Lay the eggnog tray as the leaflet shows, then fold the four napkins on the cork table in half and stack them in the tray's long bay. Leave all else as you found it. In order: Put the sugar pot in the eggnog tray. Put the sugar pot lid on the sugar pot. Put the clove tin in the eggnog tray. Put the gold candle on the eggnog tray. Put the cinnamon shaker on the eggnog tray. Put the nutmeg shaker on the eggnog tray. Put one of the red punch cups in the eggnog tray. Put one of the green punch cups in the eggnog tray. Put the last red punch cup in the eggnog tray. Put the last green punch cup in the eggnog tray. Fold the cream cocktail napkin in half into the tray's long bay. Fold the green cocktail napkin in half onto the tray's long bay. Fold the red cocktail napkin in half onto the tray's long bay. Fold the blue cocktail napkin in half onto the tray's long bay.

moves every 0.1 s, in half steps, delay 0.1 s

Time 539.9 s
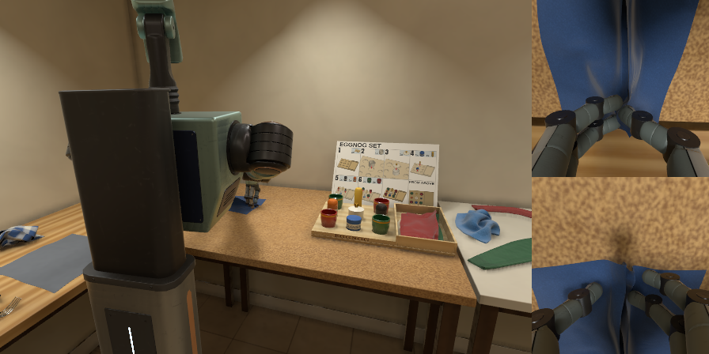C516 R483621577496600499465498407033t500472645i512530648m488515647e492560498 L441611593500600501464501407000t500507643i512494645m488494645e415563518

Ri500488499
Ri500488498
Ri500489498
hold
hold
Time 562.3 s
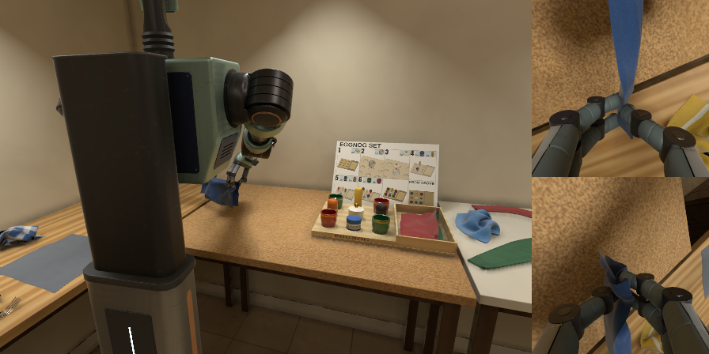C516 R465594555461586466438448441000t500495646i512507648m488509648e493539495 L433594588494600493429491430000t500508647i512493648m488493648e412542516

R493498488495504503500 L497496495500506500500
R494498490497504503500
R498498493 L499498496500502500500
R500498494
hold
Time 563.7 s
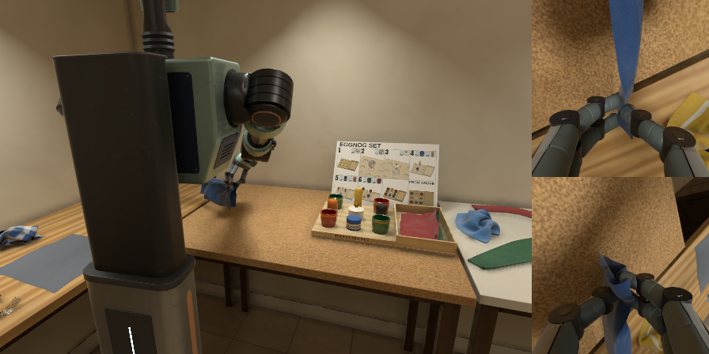C516 R464594553458584465437445445000t500495646i512507648m488509648e493541494 L433594587493600493426490433000t500508647i512493648m488493648e412542516

R501464496500500500500e505456505 L499462496500500500500e500456506
R501452494e503452505 L500452494e501450504
R501442494e503450505 L501442496e500446506
R500446494e501450504 L500444498e500446506
R499452496e503450505 L499452498e501450504
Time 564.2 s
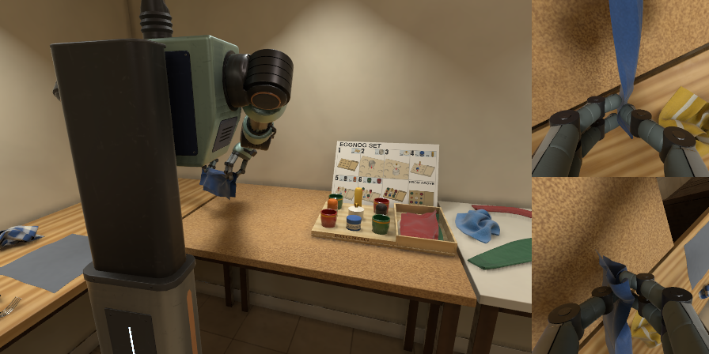C516 R464582553458584465437445445000t500495646i512507648m488509648e493532494 L433582588493600493426490433000t500508647i512493648m488493648e412533516

R501456496e503450505 L499458496e499452504
R501456496e503450505 L499458496e501450504
R501454496e503448505 L501452496e501448504
R501456494e503450505 L501454496e501450504
R501456494e503450505 L499456496e501450504
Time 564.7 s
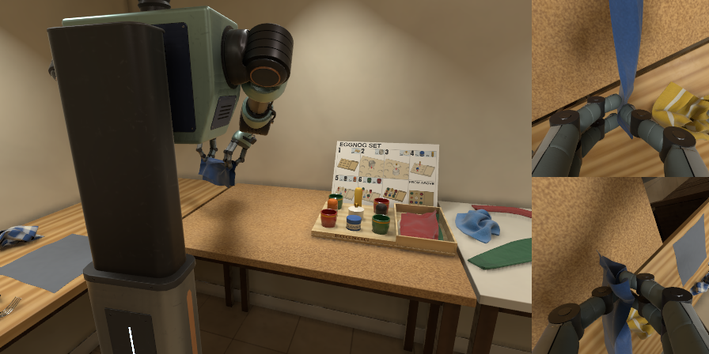C516 R464570554458584465437445445000t500495646i512507648m488509648e493520494 L433570588493600493426490433000t500508647i512493648m488493648e412521516

R501462496e505448505 L499464496e499450504
R499476496e505456505 L499476496e499458504
Re505474505
R501496496
hold
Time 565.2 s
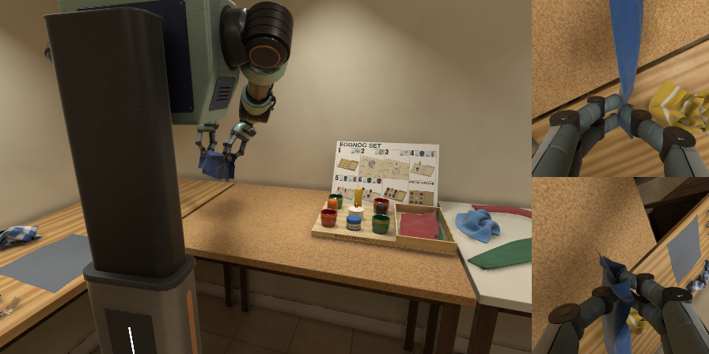C516 R464564553458584465437445445000t500495646i512507648m488509648e493510494 L433564587493600493426490433000t500508647i512493648m488493648e412512516

R501494496
hold
hold
hold
hold
hold
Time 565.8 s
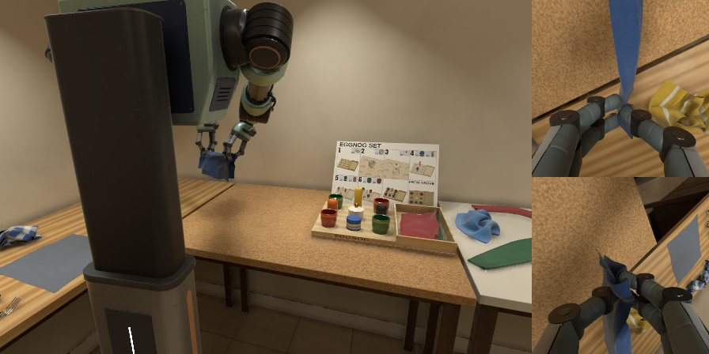C516 R464564553458584465437445445000t500495646i512507648m488509648e493511494 L433564587493600493426490433000t500508647i512493648m488493648e412512516

B500500499
B499497491
B497492478
B495486463
B494481450
L510494492 B493478440
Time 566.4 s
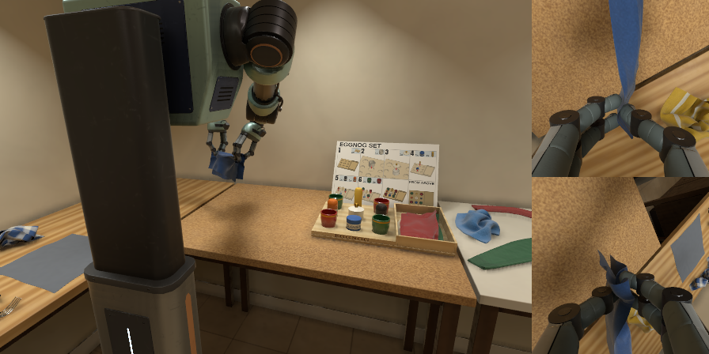C516 R477564549456584468433445450000t500495646i512507648m488509648e500511489 L449564586493600493421490439000t500508647i512493648m488493648e421512515

B492475432
B491474428
B490474427
B490475431
B492477436
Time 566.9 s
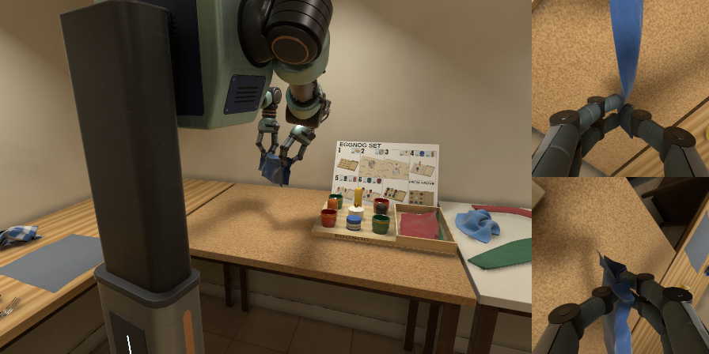C516 R522564527448583481422445469000t500495646i512507648m488509648e527511464 L505564569491599495408490462000t500508647i512493648m488494648e457512509

B493481446
B495485457
B497490472
B499496487
hold
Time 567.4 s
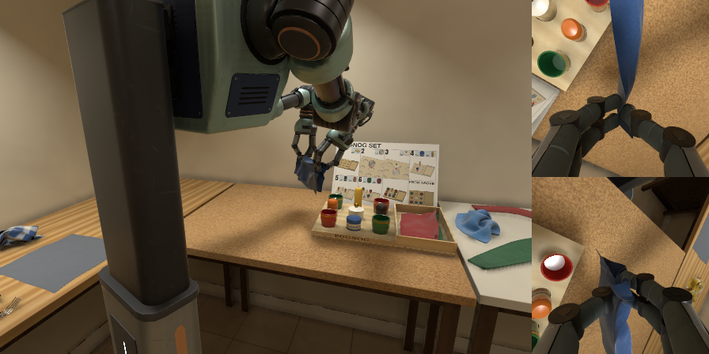C516 R547564506446583490419445482000t500495646i512507648m488509648e542511441 L536563551490599497403490477000t500508647i512493648m488494648e482512499

hold
hold
hold
hold
hold
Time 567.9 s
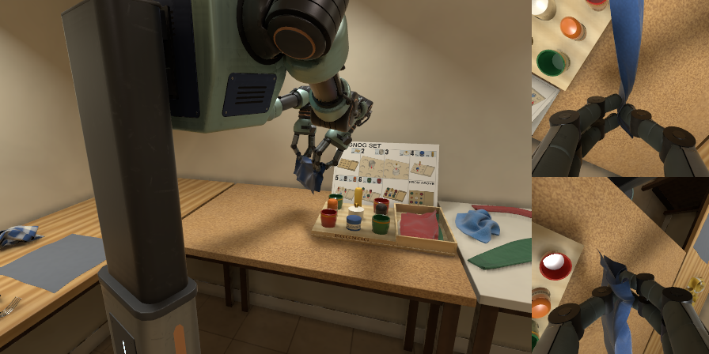C516 R545564507446584490418445482000t500495646i512507648m488509648e542511441 L535564552491600497403490477000t500508647i512493648m488494648e482512499

hold
hold
hold
hold
hold
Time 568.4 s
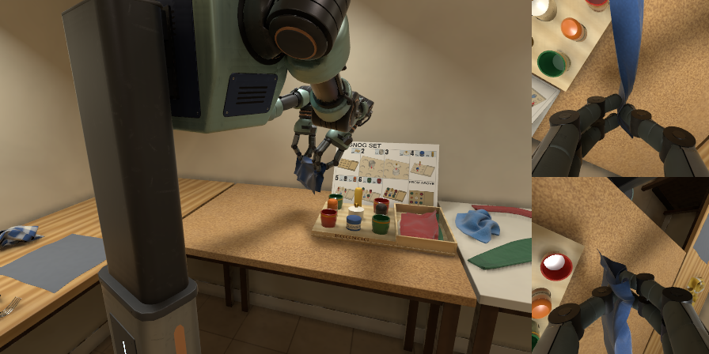C516 R546564507446584490418445482000t500495646i512507648m488509648e542511441 L535564552491600497403490477000t500508647i512493648m488494648e482512499

hold
B500500501
B500500509
B500500523
B500500540
B500500553
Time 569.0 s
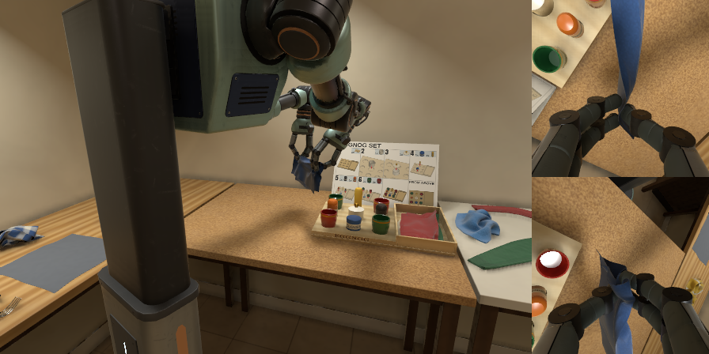C516 R543564509446583488419445480000t500495646i512507648m488509648e541511444 L531564554490599497404490474000t500508647i512493648m488494648e479512500

B500500563
B500500567
B500501569
B500501562
B500500554
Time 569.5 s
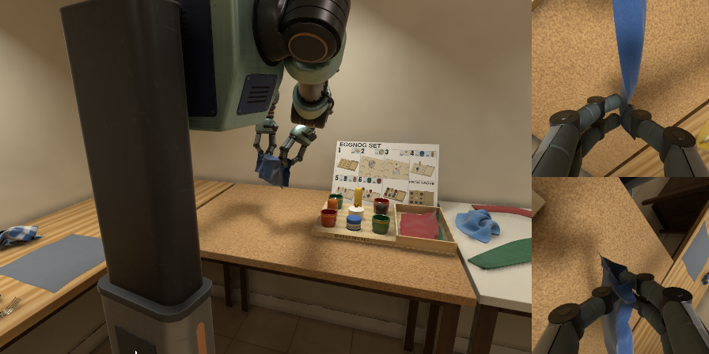C516 R515564526451584476426445462000t500495646i512507648m488509648e529511461 L493564566492600494413490452000t500508647i512493648m488494648e456512501

B500500542
B500500527
hold
hold
B500500500
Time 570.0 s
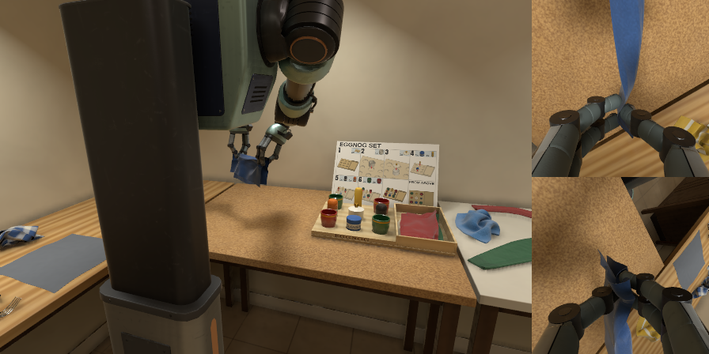C516 R497564532455584469432445452000t500495646i512507648m488509648e520511469 L470564569493600493420490441000t500508647i512493648m488494648e442512500

hold
hold
hold
hold
hold
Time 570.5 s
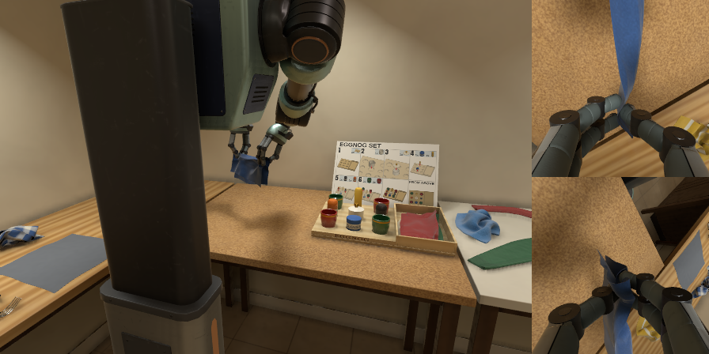C516 R498564532454584469432445452000t500495646i512507648m488509648e520511469 L471564569493600493420490441000t500508647i512493648m488494648e442512500

hold
hold
hold
hold
hold
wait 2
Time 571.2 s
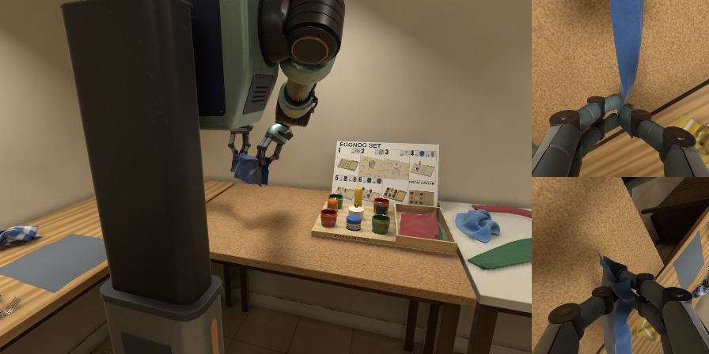C516 R498564532454584469432445452000t500495646i512507648m488509648e520511469 L471564569493600493420490441000t500508647i512493648m488494648e442512500

R501498494500498500500 L500498494500498498500
R501498494502496499500 L498498493500494498500
R504498493502494499500 L496498491500492498500
R504498493504490499500 L497498487503490497500
R508498492504488499500 L498500485503488497500
R511498490504488499500 L496498483501486496500
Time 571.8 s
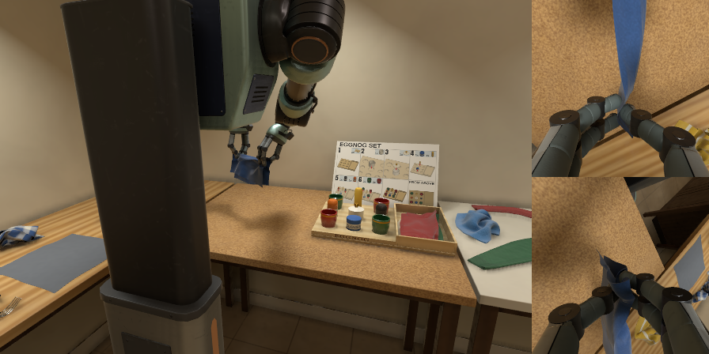C516 R499564531456584469434447448000t500495646i512507648m488509648e520511469 L470564568495600494423492437000t500508647i512493648m488494648e442515498

R513500491505488497500 L497498481501486494500
R513500491505488497500 L497500479503484495500
R513500491505486497500 L496500476503484495500
R515500491507486498500 L498500475503484495500
R514500493507486498500 L498500475501484494500
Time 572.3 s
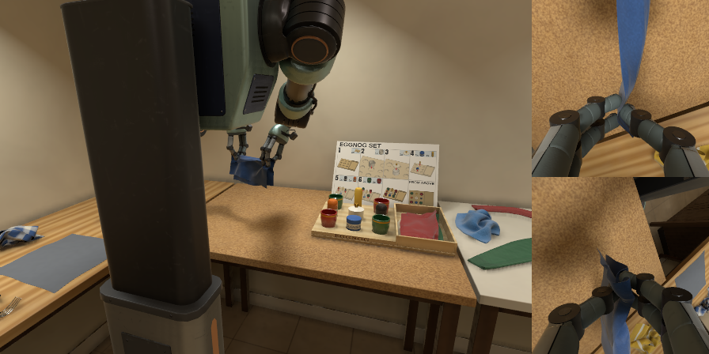C516 R502564530462587468439450438000t500495646i512507648m488509648e519512469 L470564563501600496432497426000t500508647i512493648m488494648e440523493

R516500494505486497500 L499500473501484494500
R516502494505486497500 L498500475503484495500
R518502494506484500500 L499502473503482495500
R518502494506486500500 L499500473501482496500
R517500496505486497500 L499500473501484496500
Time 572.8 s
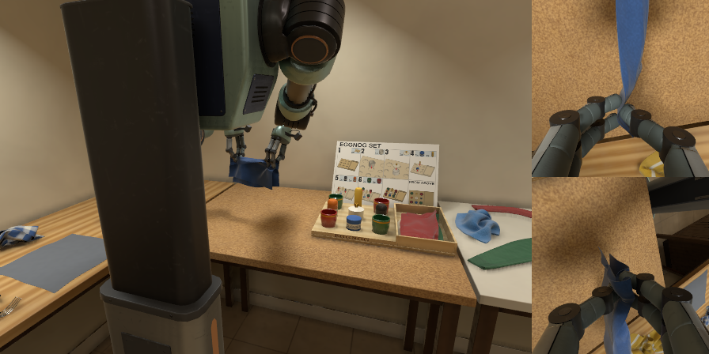C516 R506565529468589468448455428000t500495646i512507648m488509648e520513468 L469565557506600499445503417000t500508647i512493648m488494648e438530486

R515500498505486497500 L501500473501484494500
R513500497505488497500 L500500475503484495500
R513502497505488497500 L500500477503486495500
R513502499505488497500 L501500478501488496500
R513500499504490499500 L503500478501488496500
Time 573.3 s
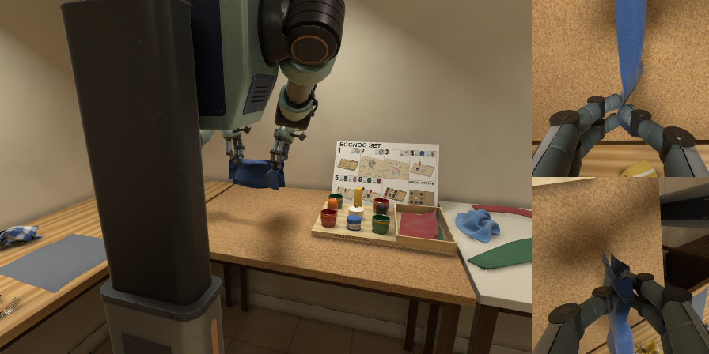C516 R511566529474591468456459420000t500495646i512507648m488509648e520513468 L470565551511599503458507410000t500508647i512493648m488494648e437536479

R513500499504490499500 L503500480501488496500
R511500499504492499500 L502500482501490496500
R508500500504492499500 L502500484502492499500
R506500500502494499500 L501500488502492499500
R505498497502494499500 L502498490500494498500
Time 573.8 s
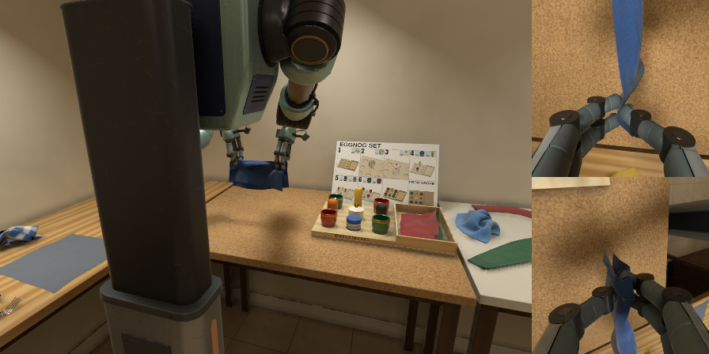C516 R514567530477592469463463415000t500495646i512507648m488509648e521513468 L470566546514599505467509406000t500508647i512493648m488494648e438539474

R505498497 L502500492500496498500
L500498494
L499498496
hold
hold
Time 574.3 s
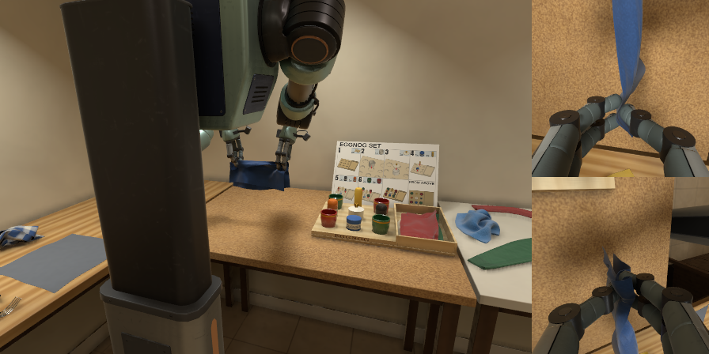C516 R515567531479593470465464414000t500495646i512507648m488509648e521513468 L471566545515599506471510405000t500508647i512493648m488494648e438540472

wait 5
R501500496 L500500498
R501510496e503506503 L500510498e499512504
R501524496e503522503 L500526498e499528504
R499538496e503534503 L499538498e499538504
R500548498e503536503 L500548498e498542501
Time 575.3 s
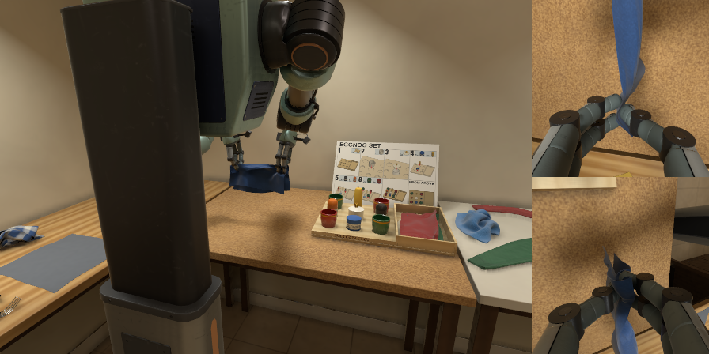C516 R515572531479593470465464414000t500495646i512507648m488509648e521515469 L471571545515599506471510405000t500508647i512493648m488494648e438543472

R500550498e505534503 L500550498e498542500
R501542496e503534503 L499544498e498540501
R499534496e501534502 L499534498e499538504
R499536496e501536502 L499536498e499538504
R499538496e503536503 L500536498e501538504
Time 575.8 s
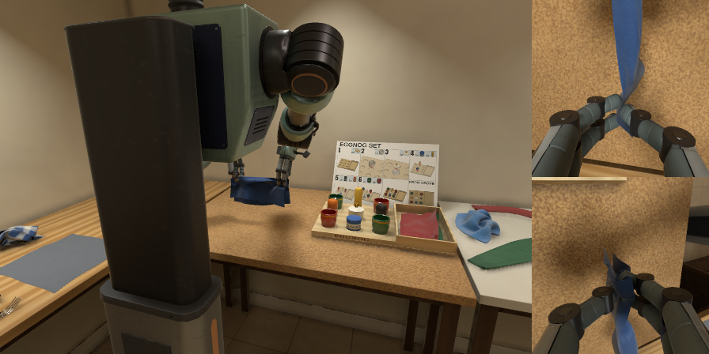C516 R515584531479593470465464414000t500495646i512507648m488509648e521527469 L471583545515599506471510405000t500508647i512493648m488494648e437555472

R501540496e503536503 L500540498e499540504
R501538496e503536503 L500540498e499540504
R500536498e503534503 L500538498e499540504
R499538496e503536503 L499538498e499540504
R499532496e501536502 L499530498e501538504
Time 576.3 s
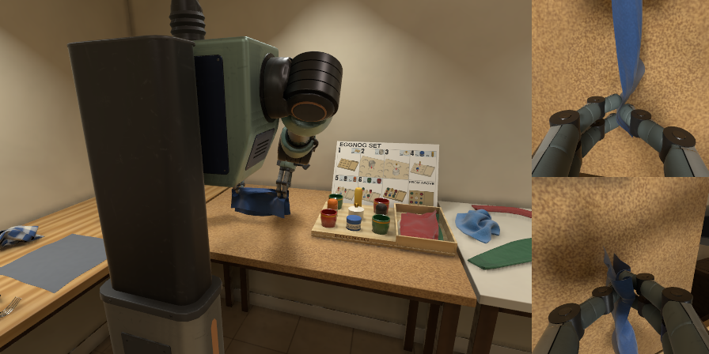C516 R515596531479593470465464414000t500495646i512507648m488509648e521538469 L471595545515599506471510405000t500508647i512493648m488494648e437566472

R499518496e501530502 L499518498e502530507
L500506498
R500498498
hold
hold
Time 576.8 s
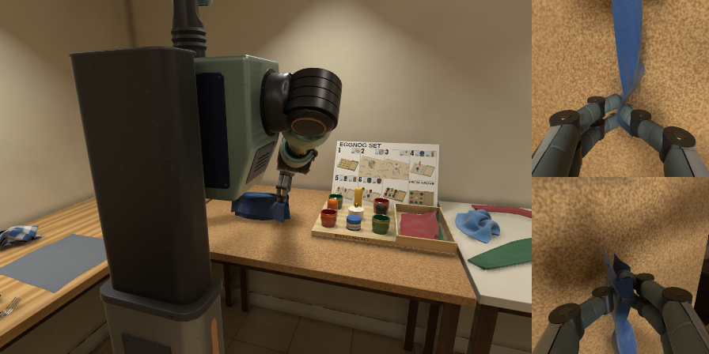C516 R515599531479593470465464414000t500495646i512507648m488509648e521544469 L471598545515599506471510405000t500508647i512493648m488494648e438572472

hold
hold
hold
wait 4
R499502496 L499502498
R499508496e501508502 L499508498e500510502
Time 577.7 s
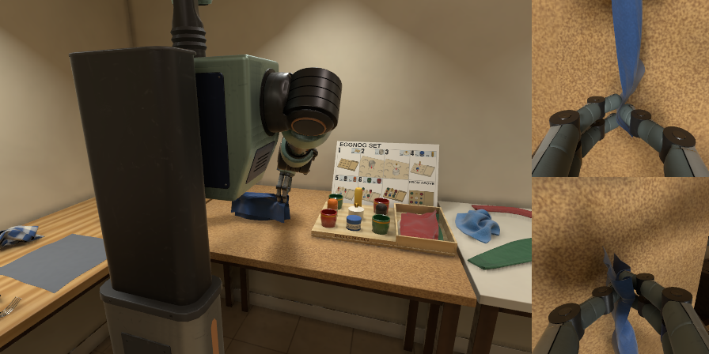C516 R515599531479593470465464414000t500495646i512507648m488509648e521544469 L471598545515599506471510405000t500508647i512493648m488494648e438572472

R499512496e501512502 L500512498e501516504
R501508496 L500508498
hold
hold
hold
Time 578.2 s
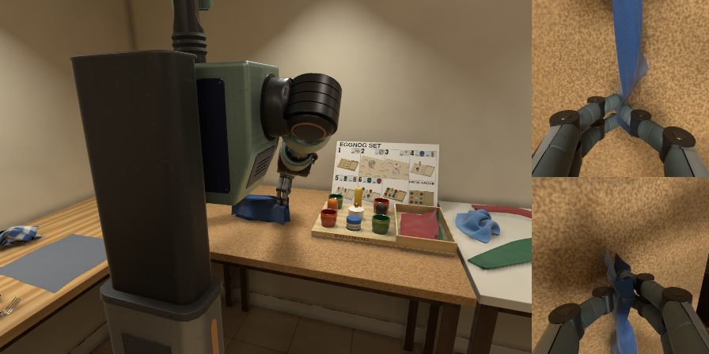C516 R515602531479593470465464414000t500495646i512507648m488509648e521547469 L471600545515599506471510405000t500508647i512493648m488494648e438574472

hold
hold
R501500502504500499500 L501502502
R500504506506500500500 L502506509500500502500
R502508509509500498500 L503508513499500504500
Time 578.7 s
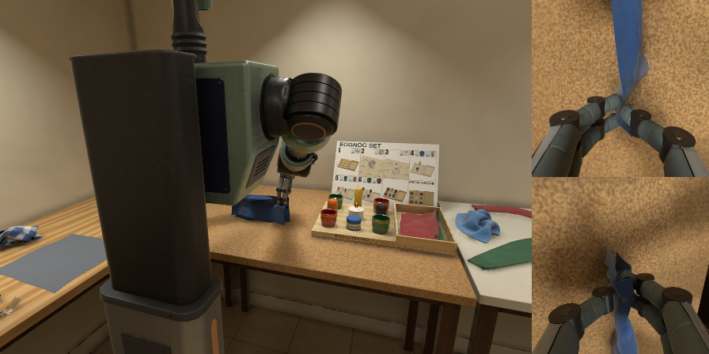C516 R515602531479594471465465413000t500495646i512507648m488509648e521547468 L471601546515599506470510405000t500508647i512493648m488494648e438574472

R504510509511500499500 L502512515497500505500
R503510511513500499500 L504514516
R503512511511500497500 L504514517499500504500
R503512511511502497500 L504514516499500506500
R503512511511502499500 L504514516
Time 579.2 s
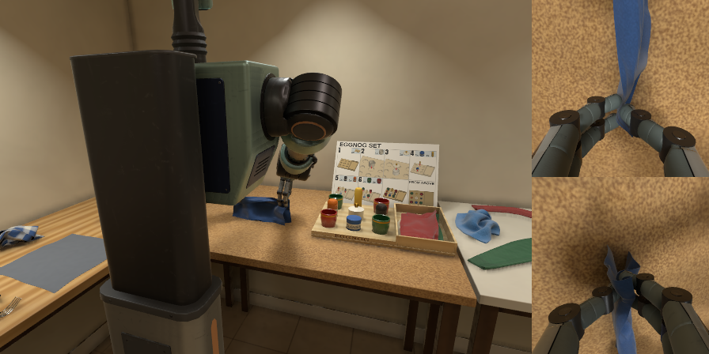C516 R516606535481596480464474410000t500495646i512507648m488509648e520549467 L472605550510599504470506405000t500508647i512493648m488494648e438571477

R505514512511500499500 L504514516499500504500
R505514512511500499500 L506514518501498504500
R503514511511500499500 L506516516501498504500
R504514509509500498500 L505514514499500504500
R504514509509502498500 L505514514
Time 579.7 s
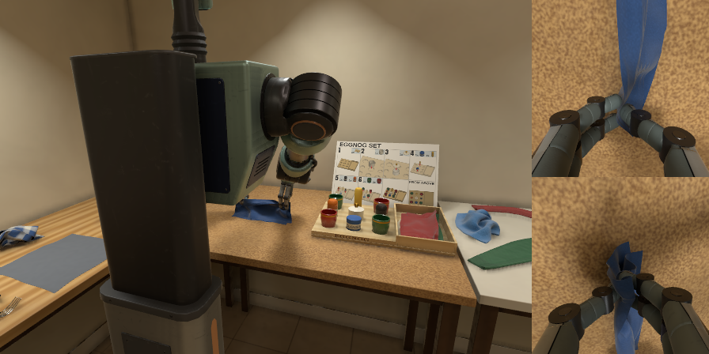C516 R517610540482598490464484408000t500495646i512507648m488509648e520551466 L474610555506600503471504405000t500508647i512493648m488494648e440568481

R504514509509502498500 L504516516500500502500
R504514509509500498500 L505516514499500504500
R506514510509500498500 L505516514499500504500
R506514510508500500500 L505516514499500504500
R504514507506500500500 L503514511499500504500
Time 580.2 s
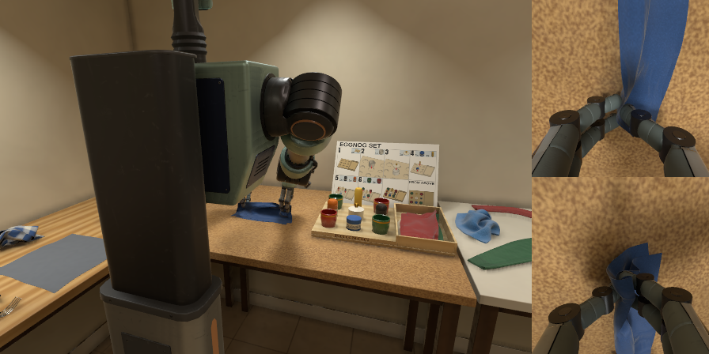C516 R518614543484599497463491408000t500495646i512507648m488509648e520552465 L475615560503600501470502405000t500508647i512493648m488494648e441564486

R503510505506500500500 L502512509499500504500
R503506505 L500510506
R501506502504502499500 L500508506500500502500
R502504500 L501504504
R500502498502500500500
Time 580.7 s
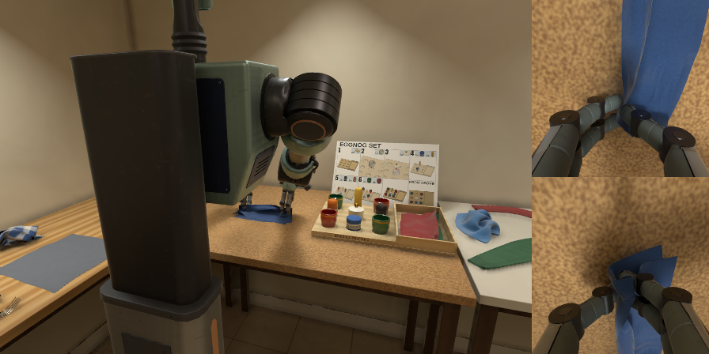C516 R519618545484599502462495408000t500495646i512507648m488509648e521552465 L476618562500600500470500405000t500508647i512493648m488494648e442559490

L499500498
hold
L499498498
Li500510496m500509496
Lt500497497i500501498m500501498
L499496498502500500500t500514499i500485499m500485499
Lt500522499i500478499m500478499
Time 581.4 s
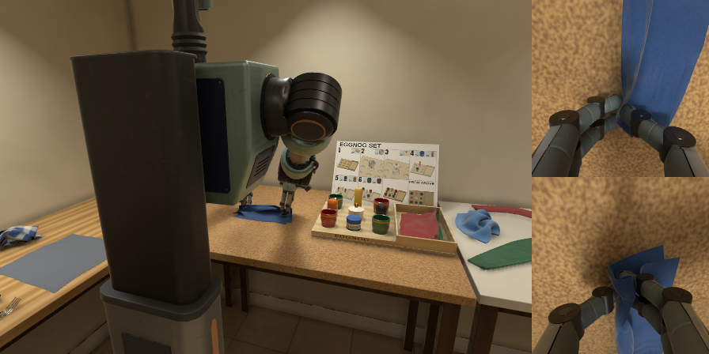C516 R519618546484599502462496408000t500495646i512507648m488509648e521553465 L475619563500600500470500405000t500508646i512493648m488493647e442559490

L501494496502500499500t500522500i500479500m500479500
Lt500518500i500482500m500482500
L499496496
L499496496502500500500
L499496496502500499500
